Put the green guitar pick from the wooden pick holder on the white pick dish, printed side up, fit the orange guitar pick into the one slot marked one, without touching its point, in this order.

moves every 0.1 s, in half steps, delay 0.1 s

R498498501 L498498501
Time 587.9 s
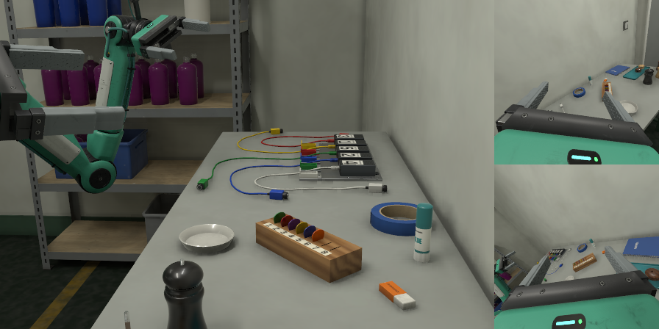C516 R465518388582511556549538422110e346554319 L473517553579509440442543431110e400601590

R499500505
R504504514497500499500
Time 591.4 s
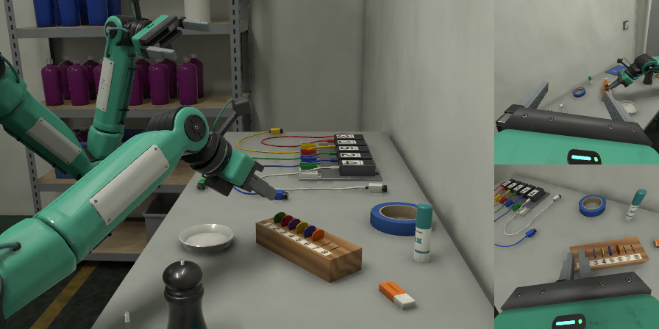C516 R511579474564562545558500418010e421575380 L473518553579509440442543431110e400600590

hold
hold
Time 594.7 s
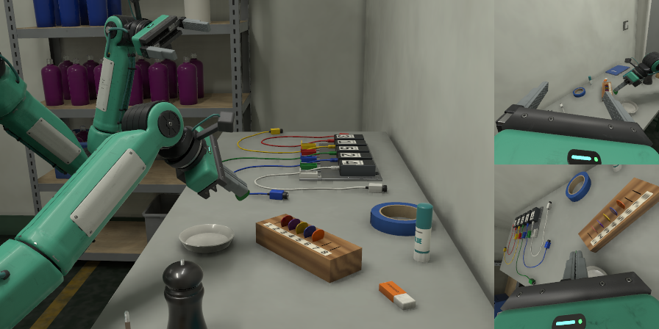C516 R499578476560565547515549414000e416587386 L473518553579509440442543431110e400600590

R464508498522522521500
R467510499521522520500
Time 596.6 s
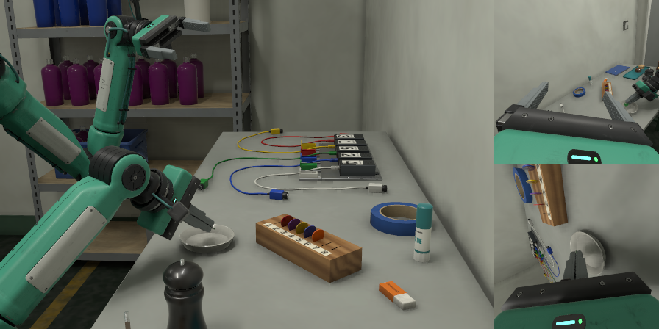C516 R484596476555564553454577455000e394610396 L473518553579509440442543431110e400600590

R499514498
R499508498
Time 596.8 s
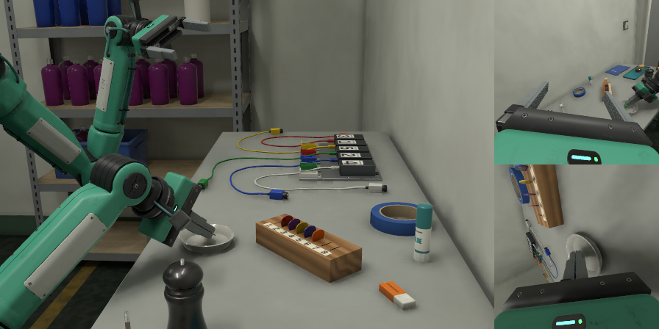C516 R484598476555564553454577455000e392611395 L473518553579509440442543431110e400600590

hold
hold
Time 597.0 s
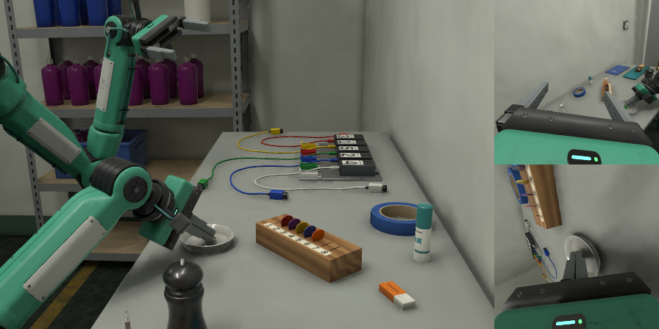C516 R484599476555564553454577455000e392611395 L473518553579509440442543431110e400600590

hold
R497498499500500500510
R497498499500500500507
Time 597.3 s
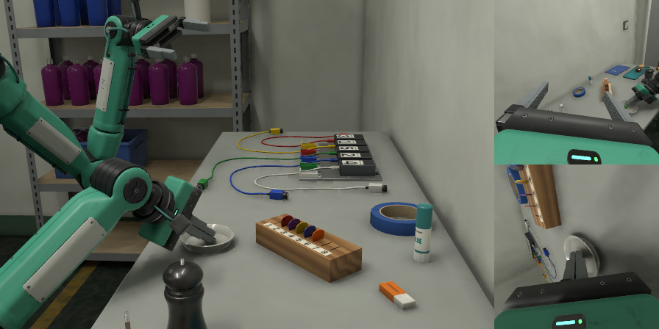C516 R484600476555564553454577455000e392611395 L473518553579509440442543431110e400600590

hold
hold
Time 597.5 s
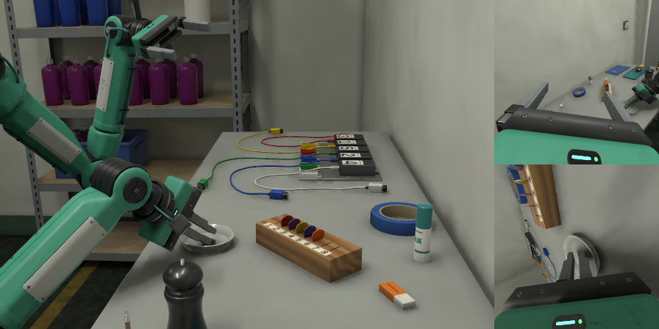C516 R484600476555564553454576455006e392611395 L473518553579509440442543431110e400600590

R495498496
R492498491
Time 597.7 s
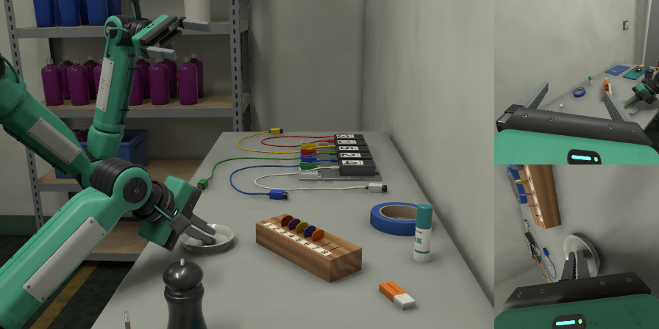C516 R484600476555564553454576455005e392611395 L473518553579509440442543431110e400600590

R487496487
R483492484
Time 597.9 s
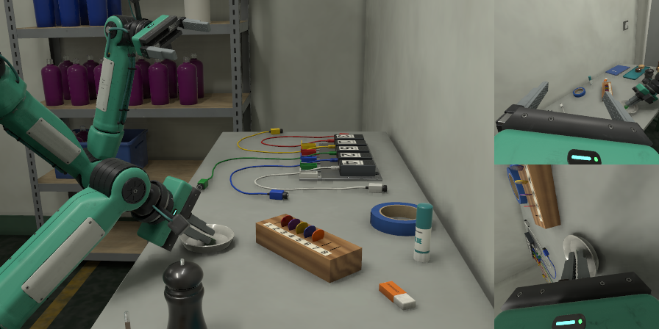C516 R483600475555564553454576455005e391611395 L473518553579509440442543431110e400600590

R484488486
R486484488
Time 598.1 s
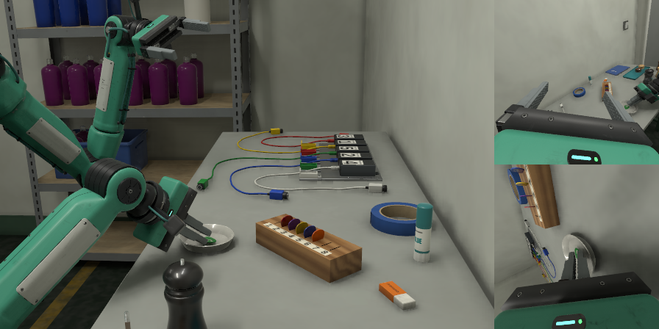C516 R482599474555564553454576455005e390611393 L473518553579509440442543431110e400600590

R490486492
R495492496
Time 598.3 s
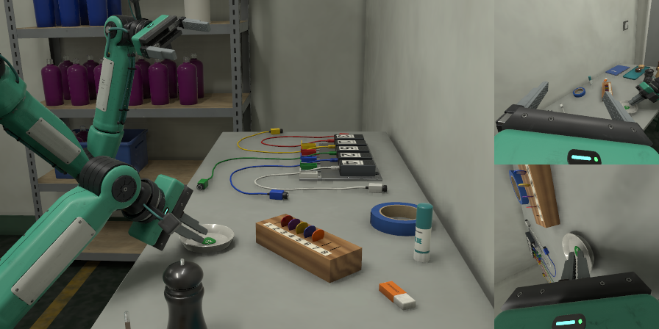C516 R480597472555564553454577455005e390611392 L473517553579509440442543431110e400600590

hold
hold
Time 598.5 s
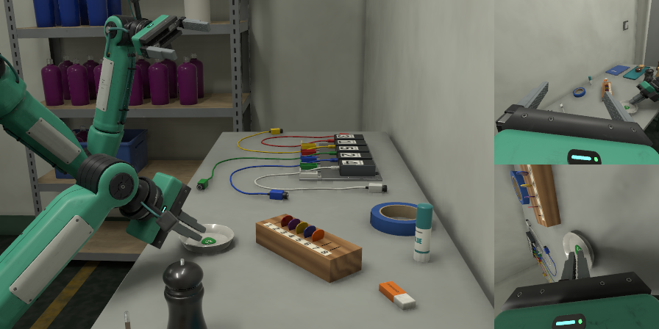C516 R480597472555564553454577455005e390611392 L473518553579509440442543431110e400600590

R501488497
R504476495499500498500
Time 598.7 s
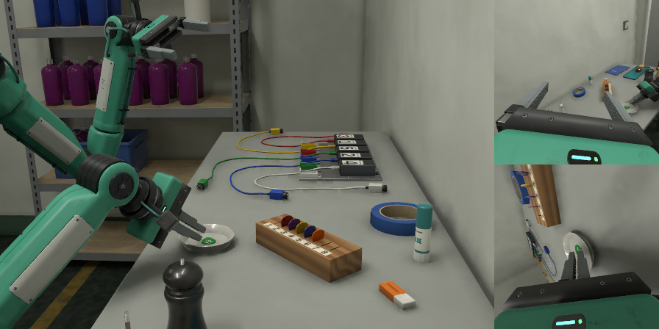C516 R480597472555564553454576455005e390611392 L473518553579509440442543431110e400600590

R511466491492492491500
R519464489484484486500
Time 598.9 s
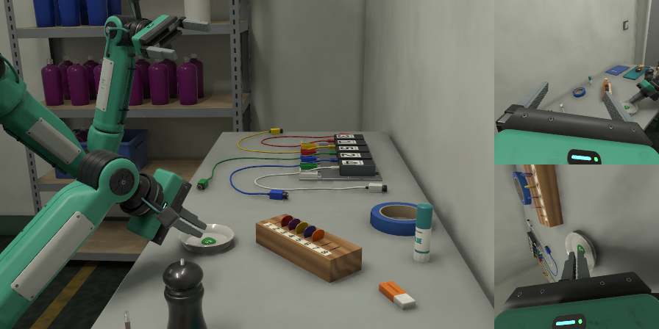C516 R481594472555564553454577455005e391610392 L473518553579509440442543431110e400600590

R527466486480480482500
R532468483478480479505
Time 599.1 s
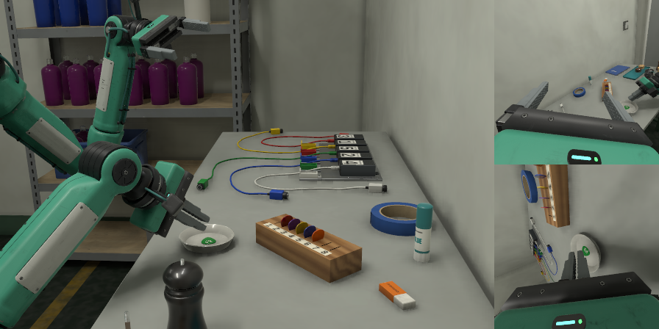C516 R483591471556565552461576448005e395607390 L473518553579509440442543431110e400600590

R535472481476480480500
R535476481476478480500 L496498498
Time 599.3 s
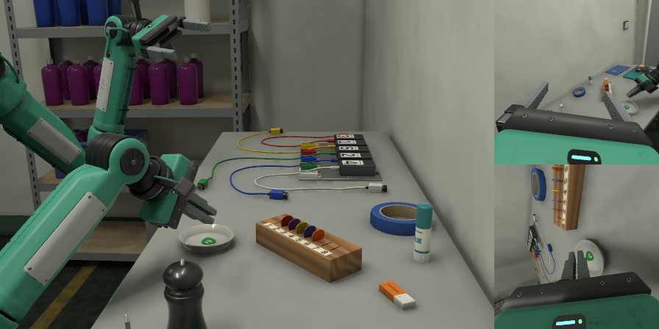C516 R486587469557565551471574439009e399603387 L473518553579509440442543431110e400600590

R537478480478478479500
R537482480478478479500
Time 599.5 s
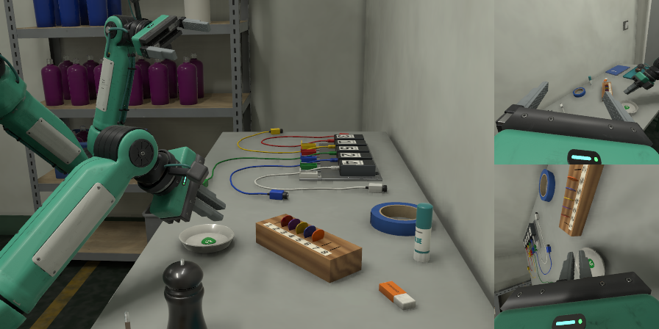C516 R491585467557565550482569430010e403599384 L473518553579509440442543431110e400600590

R540482481478478479500
R540484481478478479500
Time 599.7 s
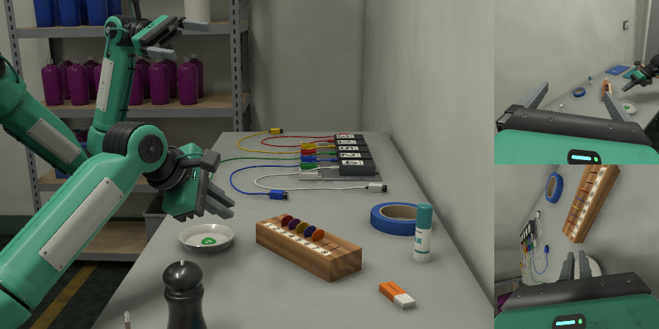C516 R495583465558565549493564423010e406595381 L473518553579509440442543431110e400600590

R540486481478478479500
R538486482479478480500
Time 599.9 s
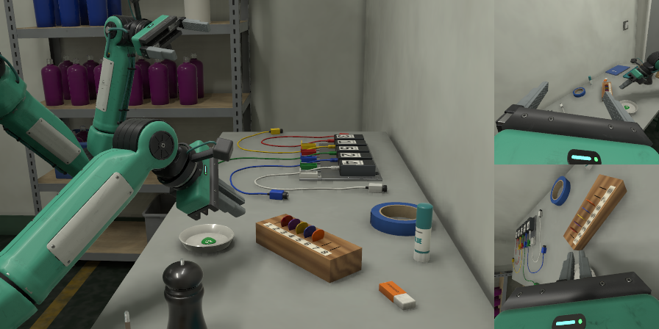C516 R500581463560564548505557418010e409591379 L473518553579509440442543431110e400600590

R540488481476478480500
R541490480476480480500
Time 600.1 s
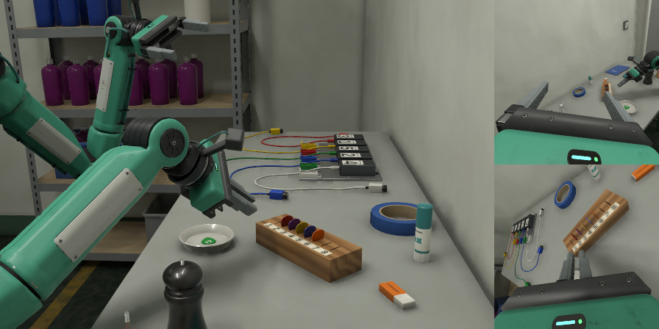C516 R504580461560564548516549414010e411587377 L473518553579509440442543431110e400600590

R540492481478480479500
R540494481478478479500
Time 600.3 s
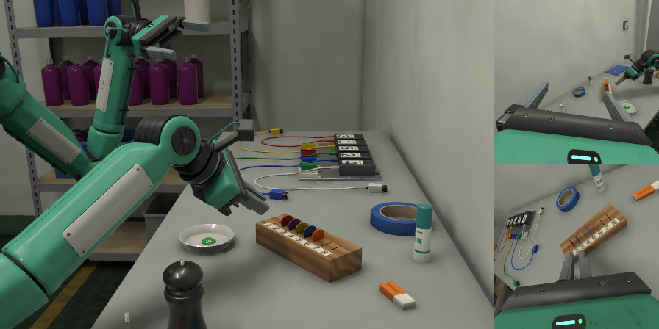C516 R509579459561564546526539412010e414583376 L473518553579509440442543431110e400600590

R542494481478478479500
R542496481479478480500
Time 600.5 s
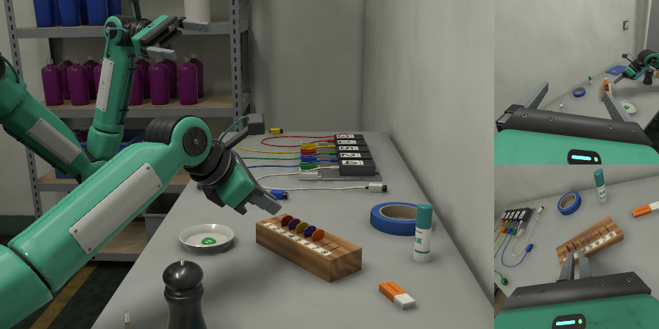C516 R513579457563563546537528411010e415580374 L473518553579509440442543431110e400600590

R539502483479480480500
R538504486479480480500
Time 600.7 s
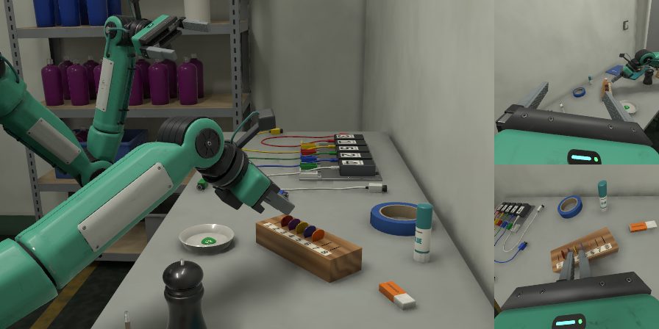C516 R518579455563562546546518413010e417577374 L473518553579509440442543431110e400600590

R531508490483484484500
R522508494489490490500
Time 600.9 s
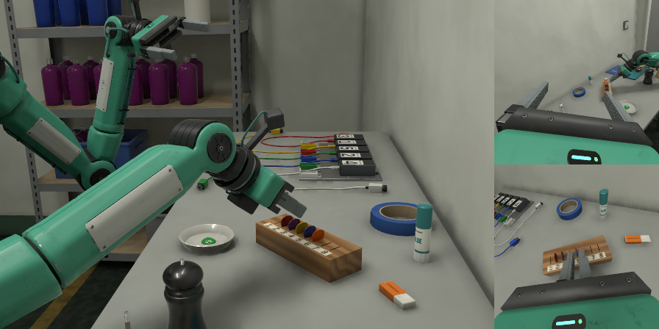C516 R523579454564561546553507416010e418575373 L473518553579509440442543431110e400600590

R511508498494496494500
R505504501
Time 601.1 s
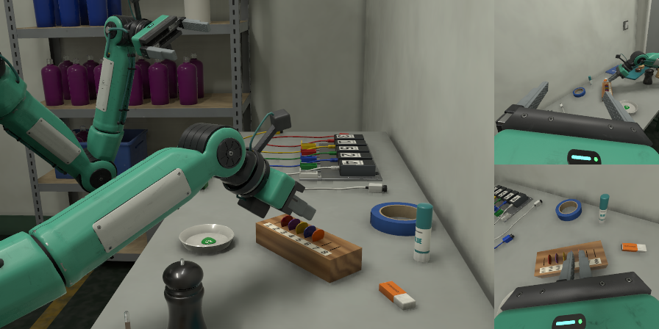C516 R526581453565561546557501418010e419574374 L473518553579509440442543431110e400600590

R500504500
hold
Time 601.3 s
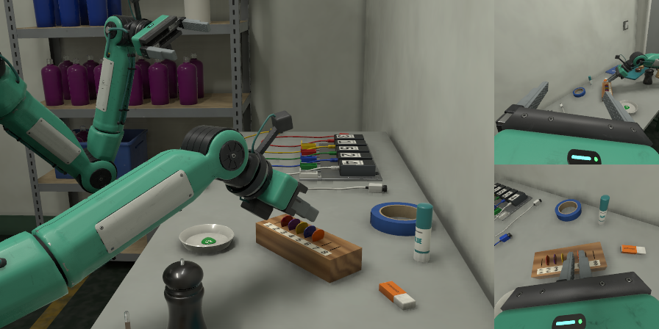C516 R527581453565561545557500418010e419574374 L473518553579509440442543431110e400600590

hold
hold
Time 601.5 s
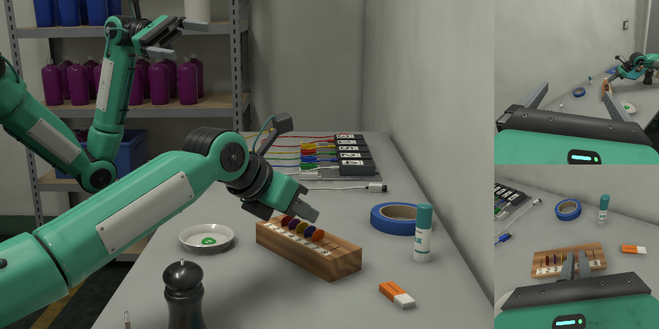C516 R527582453565561545557500418010e419574374 L473518553579509440442543431110e400600590

R504512502
R511526507
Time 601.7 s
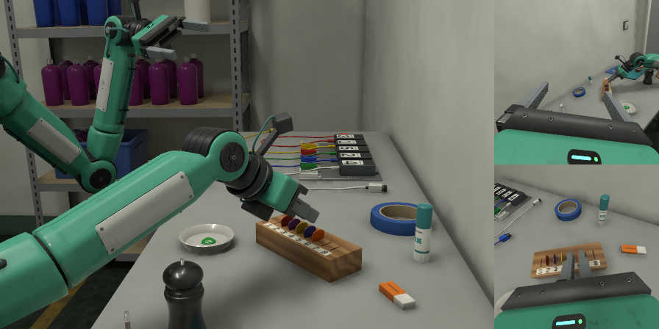C516 R527582453565561545557500418010e419574374 L473518553579509440442543431110e400600590

R512532509
R511530510
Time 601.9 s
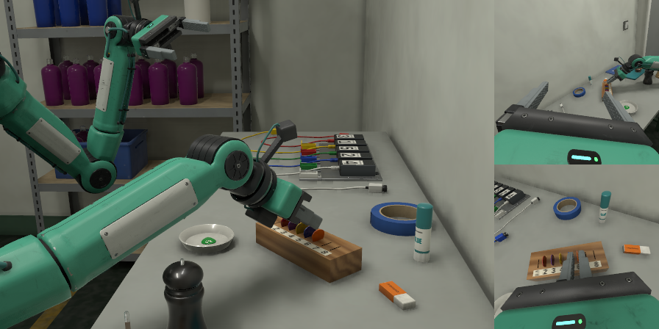C516 R528586454565561545557500418010e420575376 L473518553579509440442543431110e400600590

R507522508
R504514502
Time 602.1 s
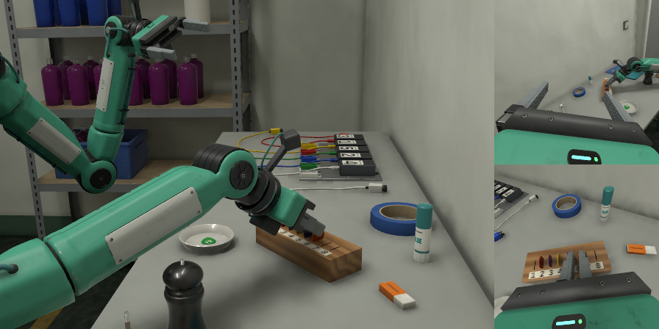C516 R530589455565561545557500418010e420576377 L473518553579509440442543431110e400600590

R502504499
hold
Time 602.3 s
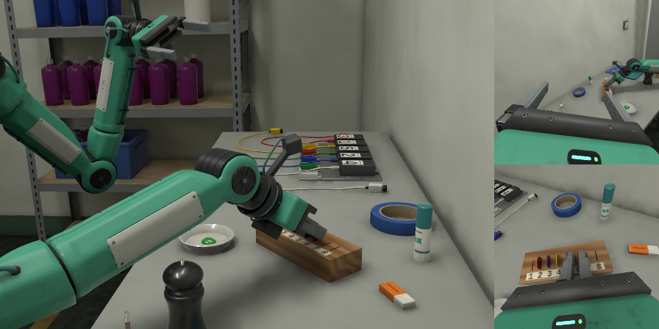C516 R530591456565561545557500418010e420577378 L473518553579509440442543431110e400600590

hold
R497498499500500500490
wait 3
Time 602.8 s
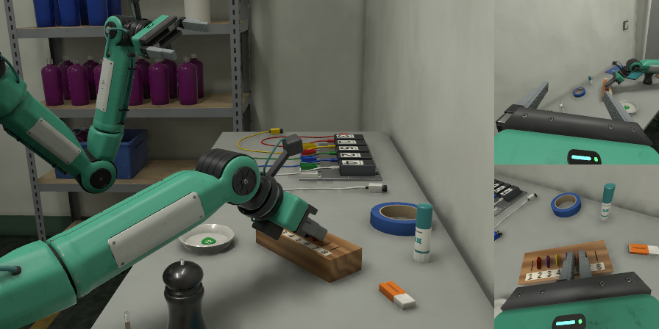C516 R530590456565561545557500418010e420577378 L473518553579509440442543431110e400600590

hold
hold
